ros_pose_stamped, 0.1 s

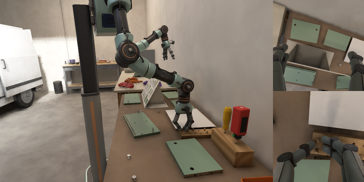R 331 -427 44, 0 1 -100, 99 -11 0, 13, tips 0 -16 145, 12 14 147, -12 15 147. L 575 160 374, 21 -9 -97, -3 -100 9, 126, tips 0 75 145, 12 -74 147, -12 -74 147. Base. Camera -124 -1085 458, 29 92 -25, 95 -31 -4
right_pose: {position: {x: 0.3307, y: -0.4270, z: 0.0441}, orientation: {x: -0.744, y: -0.668, z: 0.000, w: 0.003}}
right_gripper: {position: 0.0130}
right_thumb: {thumb_x: 0.0000, thumb_y: -0.0156, thumb_z: 0.1451}
right_index: {index_x: 0.0115, index_y: 0.0143, index_z: 0.1467}
right_middle: {middle_x: -0.0115, middle_y: 0.0147, middle_z: 0.1465}
left_pose: {position: {x: 0.5754, y: 0.1596, z: 0.3739}, orientation: {x: 0.993, y: -0.012, z: 0.108, w: 0.046}}
left_gripper: {position: 0.1261}
left_thumb: {thumb_x: 0.0000, thumb_y: 0.0751, thumb_z: 0.1455}
left_index: {index_x: 0.0115, index_y: -0.0741, index_z: 0.1465}
left_middle: {middle_x: -0.0115, middle_y: -0.0741, middle_z: 0.1465}
base: {forward: 0.0000, left: 0.0000, turn_left: 0.000}

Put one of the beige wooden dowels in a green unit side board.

right_pose: {position: {x: 0.3307, y: -0.4266, z: 0.0389}, orientation: {x: -0.744, y: -0.668, z: 0.000, w: 0.002}}
right_gripper: {position: 0.0134}
right_thumb: {thumb_x: 0.0000, thumb_y: -0.0158, thumb_z: 0.1450}
right_index: {index_x: 0.0115, index_y: 0.0150, index_z: 0.1462}
right_middle: {middle_x: -0.0115, middle_y: 0.0146, middle_z: 0.1460}
left_pose: {position: {x: 0.5752, y: 0.1595, z: 0.3740}, orientation: {x: 0.993, y: -0.012, z: 0.108, w: 0.046}}
base: {forward: 0.0001, left: 0.0002, turn_left: 0.000}
